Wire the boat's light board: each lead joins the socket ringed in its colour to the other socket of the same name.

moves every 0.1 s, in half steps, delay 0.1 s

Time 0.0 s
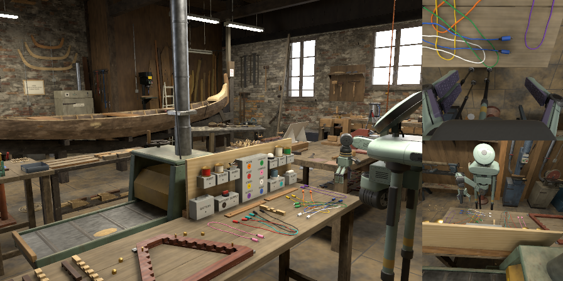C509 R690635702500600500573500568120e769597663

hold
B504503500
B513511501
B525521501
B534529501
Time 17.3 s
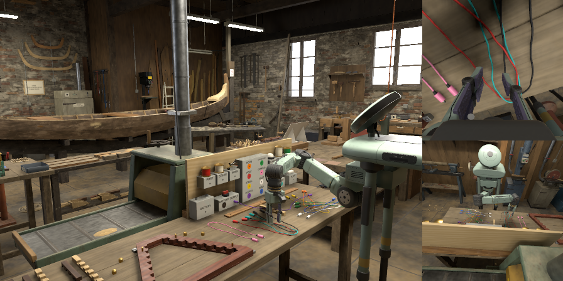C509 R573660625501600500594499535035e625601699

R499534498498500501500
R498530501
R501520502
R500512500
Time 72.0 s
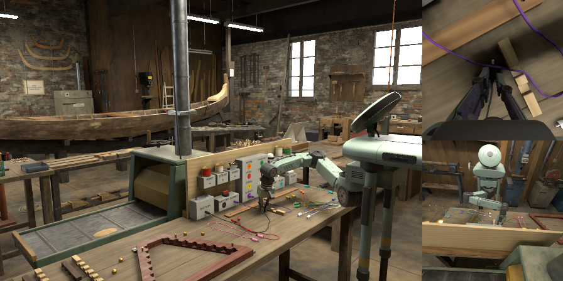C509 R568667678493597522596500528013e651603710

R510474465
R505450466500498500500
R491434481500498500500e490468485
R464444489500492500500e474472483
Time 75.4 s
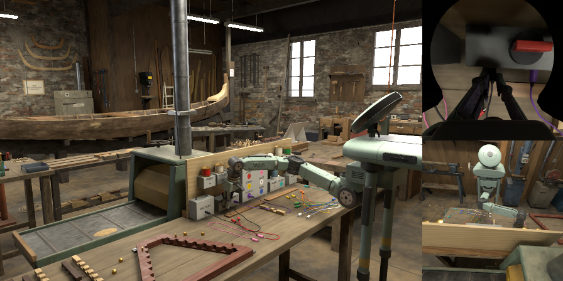C509 R518658679482597517569500572013e615608695

R501502502
R501502502499500498500
hold
hold
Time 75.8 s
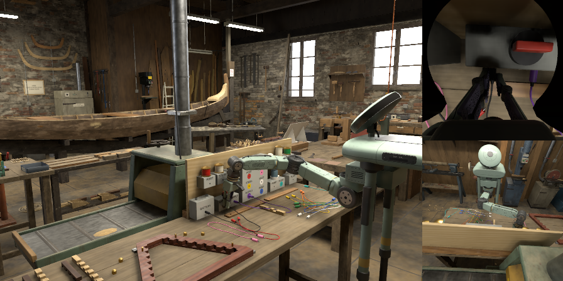C509 R518658679483597516569500572013e615607694

R501502502500502500510
R501502502500502500506
hold
hold
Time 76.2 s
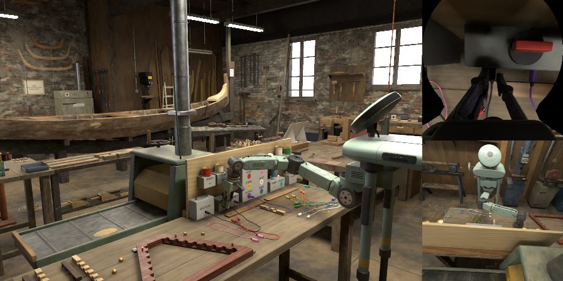C509 R519658680483597516570500572018e615608695

R500496497500500500526
R502482496
R506466492
R522462473
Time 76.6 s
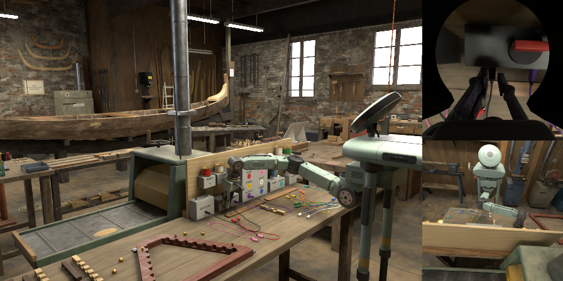C509 R519656679483597516570500572026e616606694

R533468450499504498500
R533480429499510498500e505476493
R524490415500514500500e489476481
R514500400500520500500e471482470
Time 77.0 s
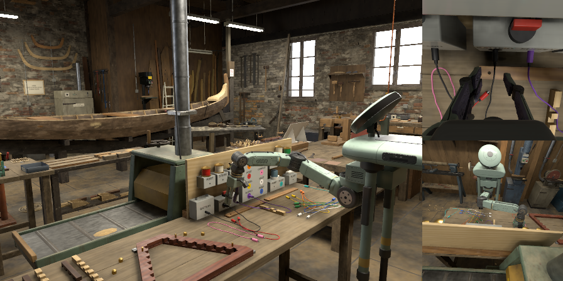C509 R524650670484597516572500569045e617603694

R509510397499522498500e460492463
R505524411499520498500e461498465
R503534436500514500500
R502530466500508500500
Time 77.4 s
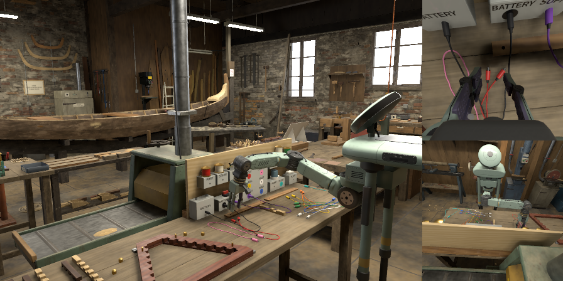C509 R527654648487597519582500557045e609601686

R501522486
hold
hold
hold
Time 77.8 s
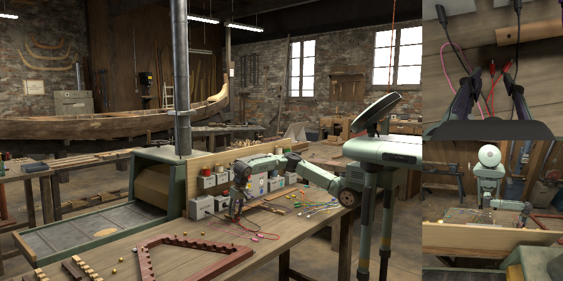C509 R527657645487597519583500555045e608602686

R500500500
hold
hold
R500500500500500500478
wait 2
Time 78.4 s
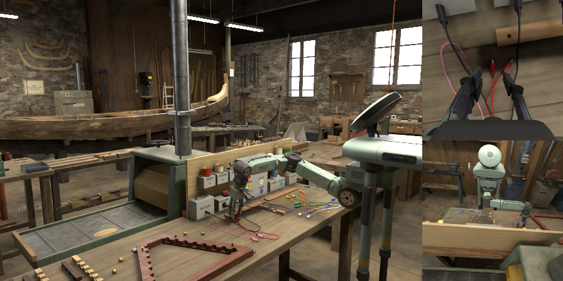C509 R527657645487597519583500555037e608602686

hold
hold
hold
R500508500
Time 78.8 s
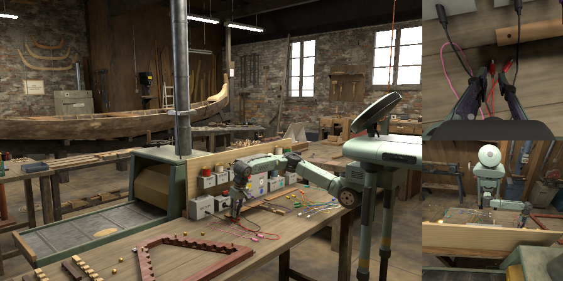C509 R527657645487597519583500555023e608602686

R500522500
R500536500
R500544500
R500538500
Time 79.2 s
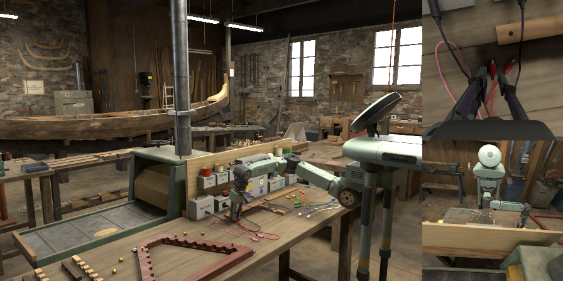C509 R527663645487597519583500555023e608604686

R500526500
R500512500
hold
R500504500500500500485
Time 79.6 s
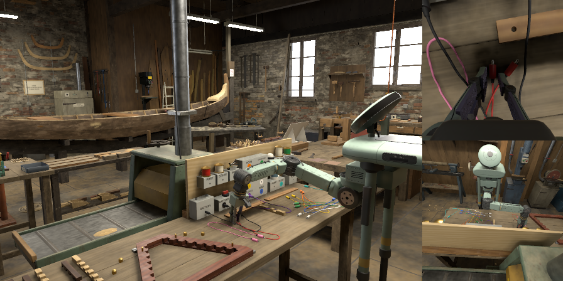C509 R527667645487597519583500555023e607607687

hold
hold
hold
hold
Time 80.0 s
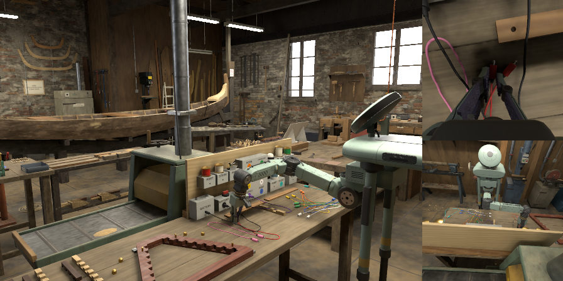C509 R527667645488597520583499555013e607607687

hold
hold
hold
R497486500e503486497
R497466500
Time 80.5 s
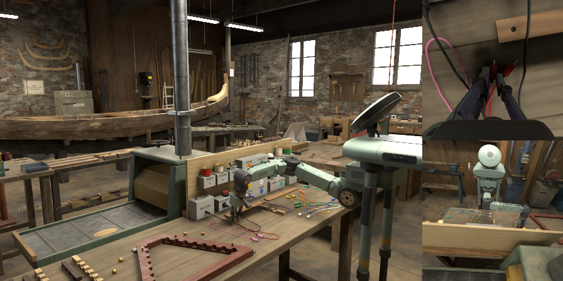C509 R527666645488597520583500555013e607606687

R494440500
R491420502
R480414504500496500500e497464479
R470414508500492500500e491464471
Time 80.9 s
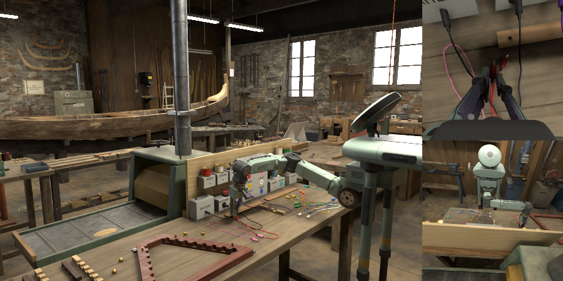C509 R525651645487597519583500556013e607600684

R458412510501490502500e484468463
R451408514501488502500e479470457
R445406522501486502500e474472449
R441412527501486502500e471476443
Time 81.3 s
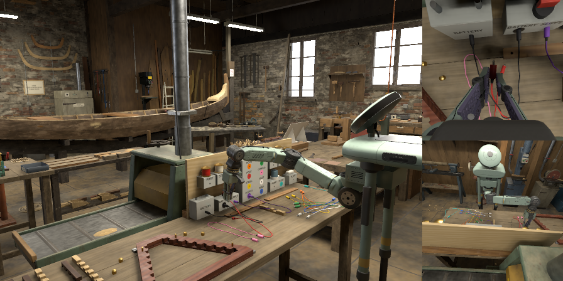C509 R516634648486597518578500562013e605595678

R445434529501490502500
R453452528503492503500
R469474522
R483490514
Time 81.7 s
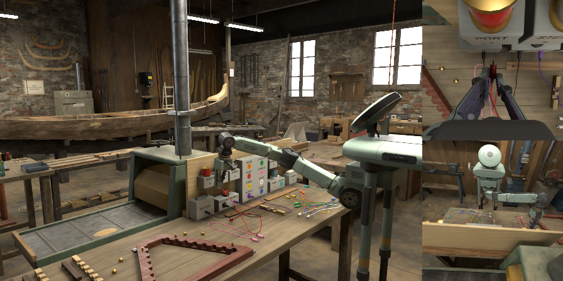C509 R505621654484597517573500568013e598592664

hold
hold
R500502500
hold
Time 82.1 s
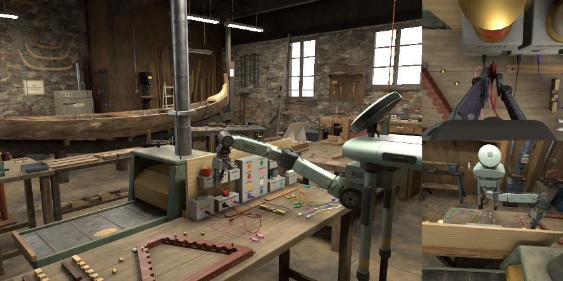C509 R504621655483597518574500568013e597592664

hold
R495500504499496498500
R494502508499494498500
R489502512499492498500
R486502515502490499500
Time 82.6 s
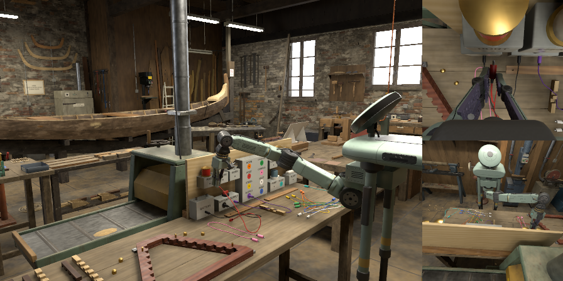C509 R504621656484597517572500569013e597592663

R486502515502490499500
R488502513
R489500512
R488500513501500502500
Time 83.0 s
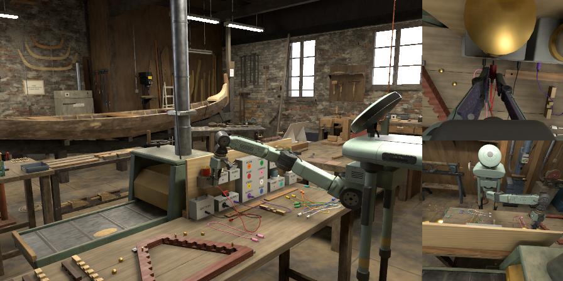C509 R501621659484597516568499574013e594594660

R488502513504500505500
R485504516505500506500
R483504517
R483504517504500505500
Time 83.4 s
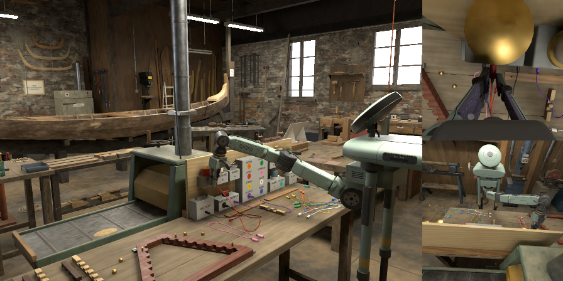C509 R499621660482597517568499574013e593594659

R485504516
R488506513501500504500
R492504507498500501500
R498504501497500500500
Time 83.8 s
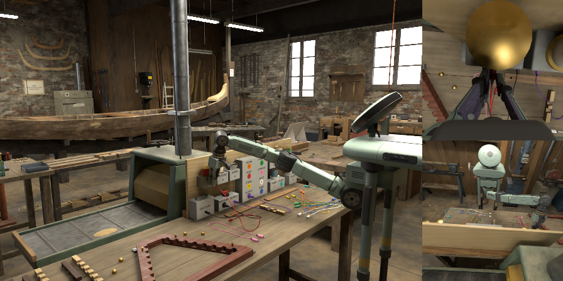C509 R499621661482597517568499574013e593594658

R500504500499500498500
hold
hold
R500504500499500498510
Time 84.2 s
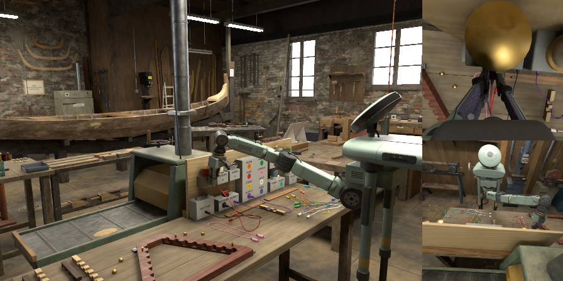C509 R499621661483597516567499574013e593594658

R500504500499500498506
hold
hold
R500496500500500500526
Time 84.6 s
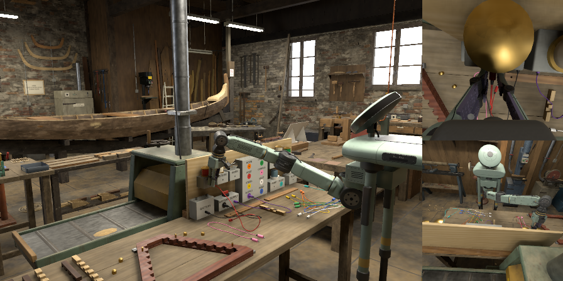C509 R499621661484597516567499574019e593595658

R503480497
R508464491
R526462472e519472513
R549472455500502500500e539470548
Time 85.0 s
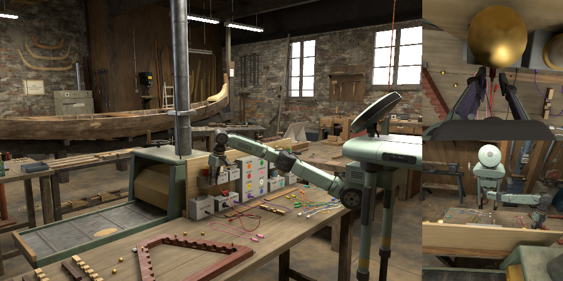C509 R499618660484597516567499574030e593593655

R574490457500504500500e555474579
R593506467500506500500e566482591
R605520499499508498500e578488599
R607526532499510498500e584496597
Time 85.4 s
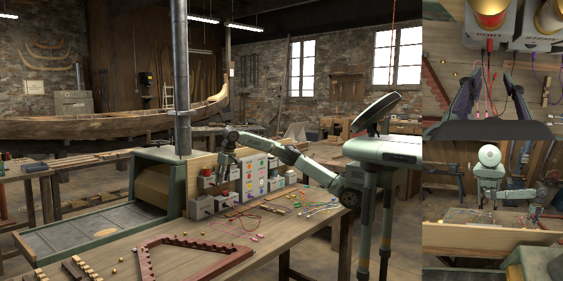C509 R513615652483597517569499572045e603587670

R604530558497510497500e591502593
R597530572497510497500e592508585
R594532578497510497500e592512576
R592532579499510498500e594516569
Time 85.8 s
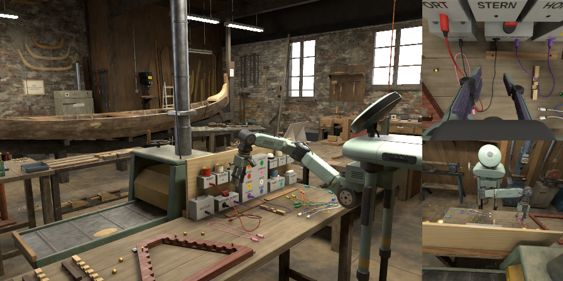C509 R537621663484597518574500567045e627588693

R592530579499510498500e596518559
R592530579499510498500e598520552
R592530579499510498500e600524545
R594532578500510497500e601526540
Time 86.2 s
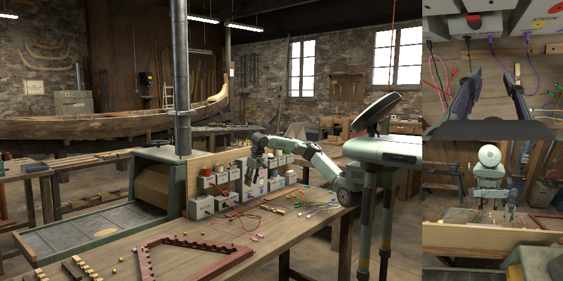C509 R554626678485597518578500562045e642591702

R592530576500508497500e601526531
R590530576499508498500e600528524
R592532579499510498500e604534519
R592532579499510498500e603534512
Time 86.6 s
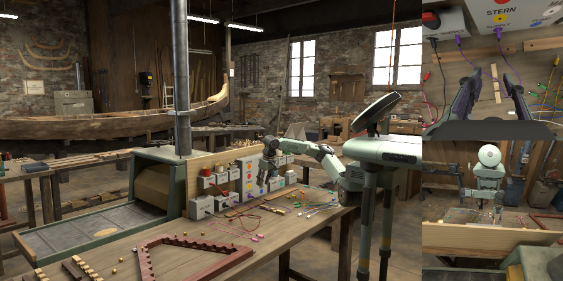C509 R575634696487597519582500557045e670598710

R590528576502510499500e596532504
R590528576502510499500e597534498
R590530576502510499500e594536493
R592532576499510498500e592536487
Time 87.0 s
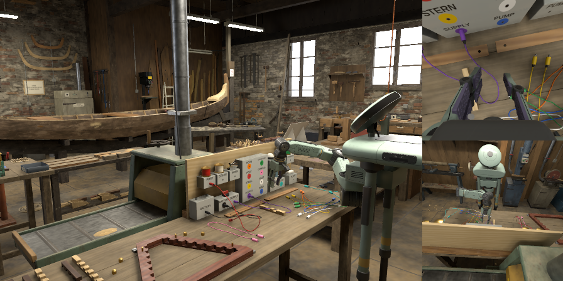C509 R594640712488597520586500551045e691606710

R588536574499508498500e583538483
R586546571502508499500e578540480
R571556560502508499500e562544483
R554560544500506500500e548540485
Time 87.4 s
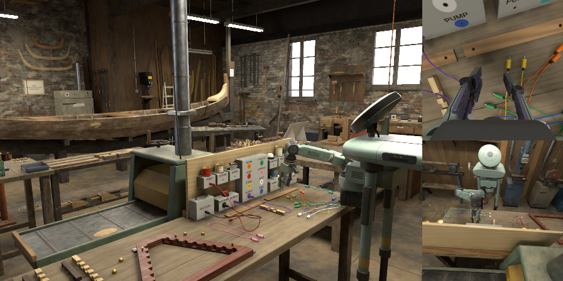C509 R613649727490597521589500545045e707615706

R531546526500504500500
R515530511
R503512503
R500504500
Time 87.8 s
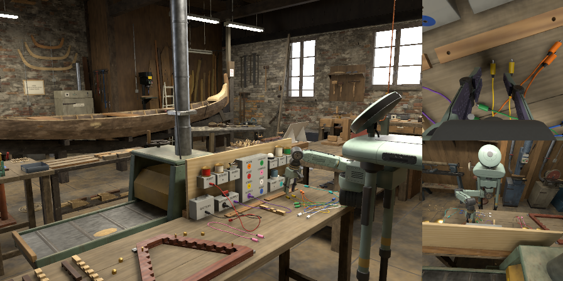C509 R619657732490597521590500543045e711619705

hold
hold
hold
R500500500500500500485
hold
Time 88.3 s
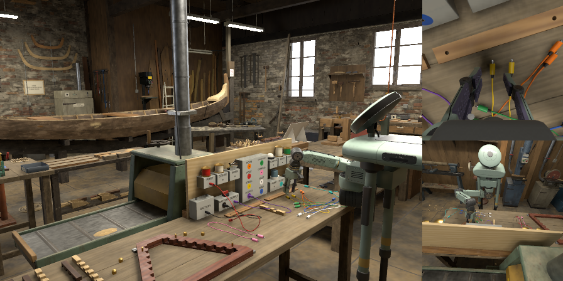C509 R619657732490597521590500543045e711619705

hold
hold
hold
hold
R499506498
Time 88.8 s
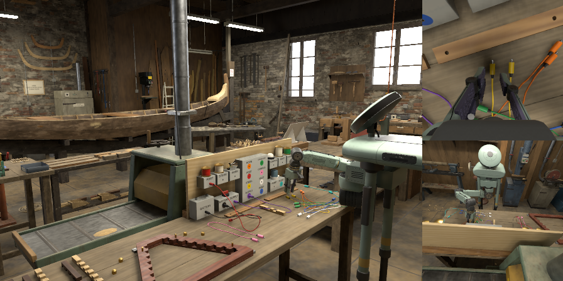C509 R619657732490597521590500543030e711619705

R499520498
R500534500
R500542500
R500540500
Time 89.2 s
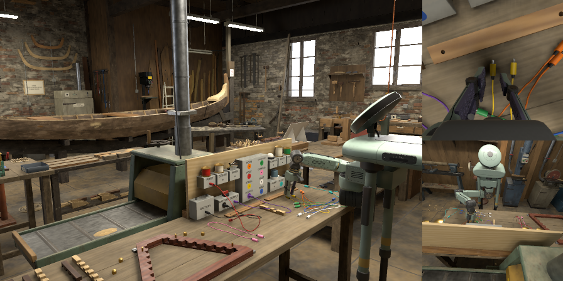C509 R619664732490597521590500543030e712623705

R500526500
R500514500
hold
hold
